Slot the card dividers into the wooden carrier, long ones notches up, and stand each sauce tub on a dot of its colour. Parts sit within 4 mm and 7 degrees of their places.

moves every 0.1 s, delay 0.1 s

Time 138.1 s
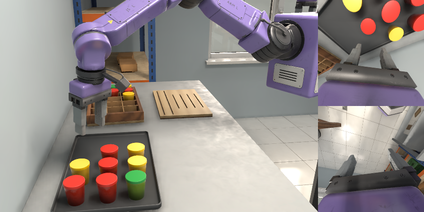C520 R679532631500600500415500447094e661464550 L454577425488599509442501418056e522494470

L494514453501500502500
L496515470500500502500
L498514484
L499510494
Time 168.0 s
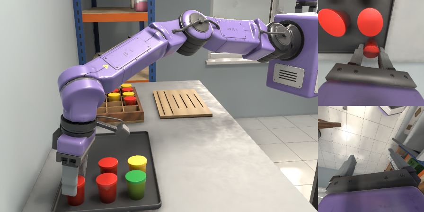C520 R678532631500600500415500447094e661464550 L453593389483598502491500400044e519520447

L500486500
L500472501
L500452503
L500441509
L498442526500503500500
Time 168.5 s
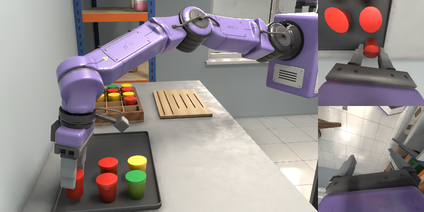C520 R678531631500600500415500447094e661464550 L452587389483598502491500400044e519517448

L496453546500506500500e497458543
L495469563500508500500
L494482575500509500500
L494490580500509499500
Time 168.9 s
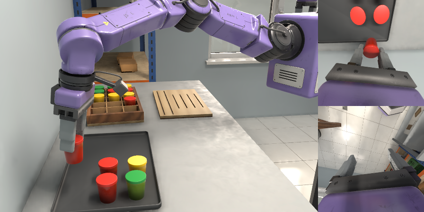C520 R679531631500600500415500447094e661464550 L452571399482598502486500401044e519505458

L495494582500510499500
L495496581500510499500e507480556
L495497581501510499500e509484553
L494498581501510499500e510488551
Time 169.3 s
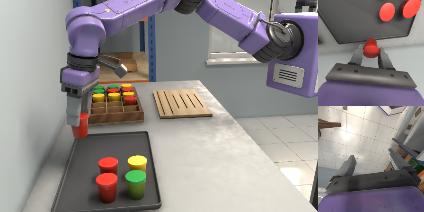C520 R678532631500600500415500447094e661464550 L450568423482598503477499403044e520495477

L494499581501510499500
L494500581500510500500
L495501581500509500500
L494501580500509500500e514498541
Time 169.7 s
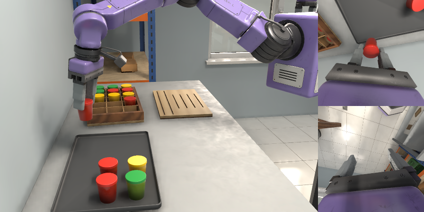C520 R678532631500600500415500447094e661464550 L448568448483598505467500406044e523492492

L494502580501509499500e514501538
L494503580501510499500e512504535
L494504580501510500500e512505533
L494505580500510500500
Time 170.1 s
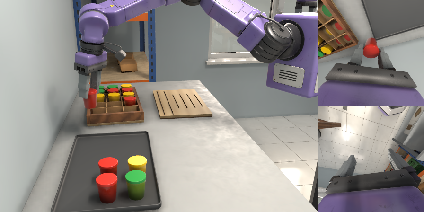C520 R679532631500600500415500447094e661464550 L446568473484598507458500409044e527491504

L494505579500509500500
L495506577500508500500
L495508573501507500500e506513523
L496511563501507500500
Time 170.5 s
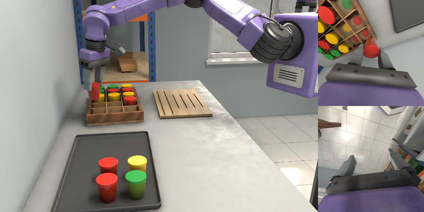C520 R678532631500600500415500447094e661464550 L444570494485599508450499413044e530493513

L496514551501507500500
L498516534
L499515518
L500511507
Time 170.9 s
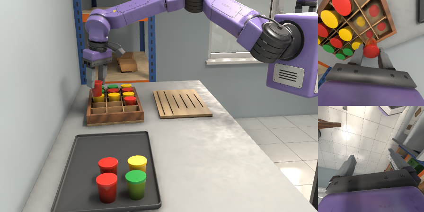C520 R678532631500600500415500447094e661464550 L443574515486598510443500418044e531498518

hold
hold
hold
hold
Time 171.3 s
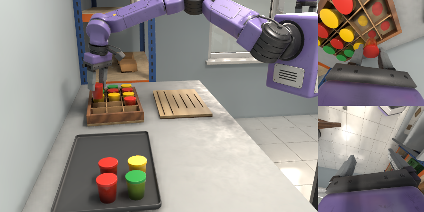C520 R678532631500600500415500447094e661464550 L443576516486598510442500418044e531499519

L501509499
L501519499499500500500
L501530499
L500535499e493518505
L500534500e494518505
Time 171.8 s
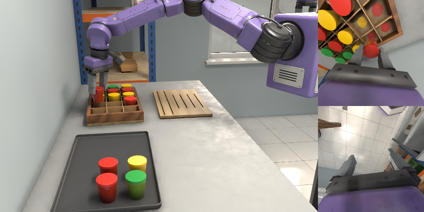C520 R679532631500600500415500447094e661464550 L443581516486598510443500418044e530501519

L501528500
L501519500
L501511500500500500512
hold
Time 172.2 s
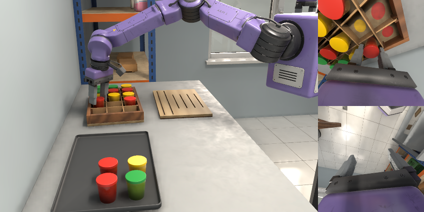C520 R678532631500600500415500447094e661464550 L443590516486599509442499418044e528506521

L500502500
hold
hold
hold
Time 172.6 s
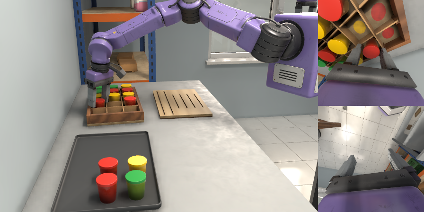C520 R678532631500600500415500447094e661464550 L443592516486599509442499418056e528507521

L500488500
L501477498
L506466486500500499500
L512464471499501498500
L519470455e509473491
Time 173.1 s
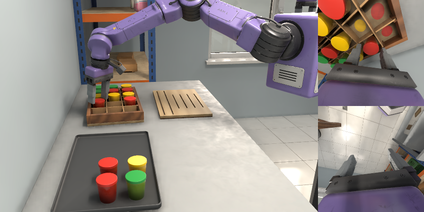C520 R678532631500600500415500447094e661464550 L443587515486599509442500418056e529503520

L524481443498502498500e507476489
L526491435498501497500e505480488
L527497432498502497500e501483484
L528499431498502497500e498486482
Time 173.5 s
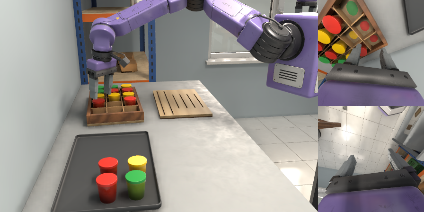C520 R679532631500600500415500447094e661464550 L449579500488599508441500419056e532495517

L529500431498502497500e497488481
L529500430498501497500e496489479
L529500430498501497500e494491478
L529500431498501497500e493493476
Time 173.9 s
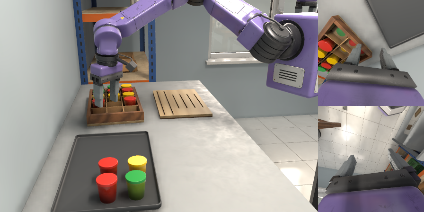C520 R678532631500600500415500447094e661464550 L458579479491599507440500420056e531491511

L528500431497502497500e492495475
L528500431497502497500e491497473
L528500431497502497500e490498472
L529500431498502497500e490500470
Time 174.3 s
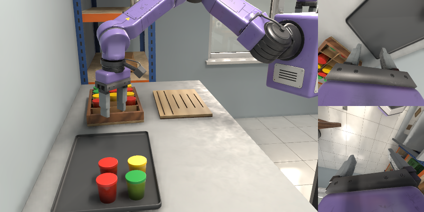C520 R678532631500600500415500447094e661464550 L465579460493600505439500421056e529489503

L529500431498502497500e489501468
L529500431e489503466
L528500431497501498500
L527502433497501498500
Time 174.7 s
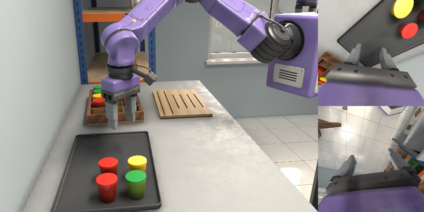C520 R678532631500600500415500447094e661464550 L475579436497600503437500423056e525489493

L525503438497501498500
L522507447498501498500
L518510458498501498500
L511513473
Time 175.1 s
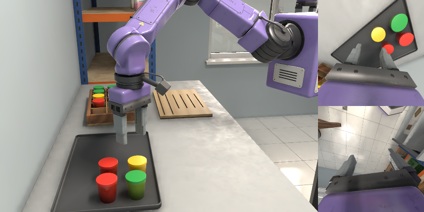C520 R678532631500600500415500447094e661464550 L482580419499600501436500423056e523491482

L506513486
hold
hold
hold
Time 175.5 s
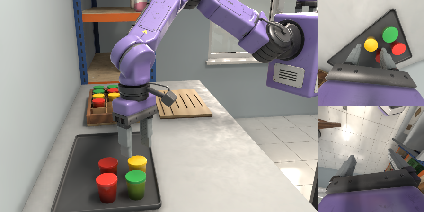C520 R678532631500600500415500447094e661464550 L485583410500600500435500424056e521493477

L500501500
hold
hold
L500508500e497506500
L501516500e495509497
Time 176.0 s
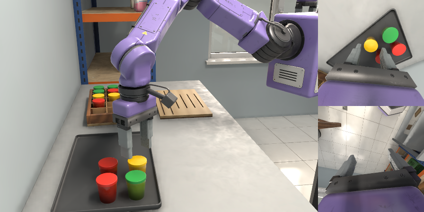C520 R679532631500600500415500447094e661464550 L486584410500600500435500424056e521493477

L501523499e494511495
L500524499e494511494
L500520499
L500515500
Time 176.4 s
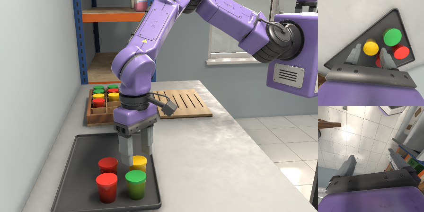C520 R678532631500600500415500447094e661464550 L486590409500600500435500424056e519496476

L501509500
hold
hold
L500500500501500500486
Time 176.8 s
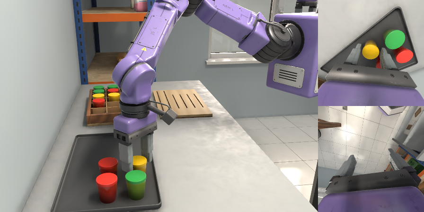C520 R678532631500600500415500447094e661464550 L486594409500600499435500424056e519498475

hold
hold
hold
hold
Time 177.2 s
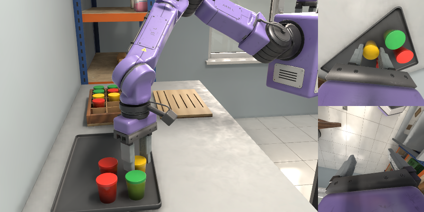C520 R678532631500600500415500447094e661464550 L486594409500600500435500424044e519498475

hold
L500487501
L500473501
L499454502
L498442507e513478517
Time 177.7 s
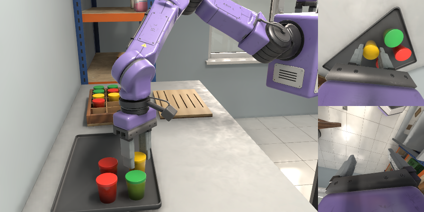C520 R678531631500600500415500447094e661464550 L485590410500600500435500424044e519496475

L492445523e514478527
L485457542500499500500e513482537
L479475559
L476488569500498499500
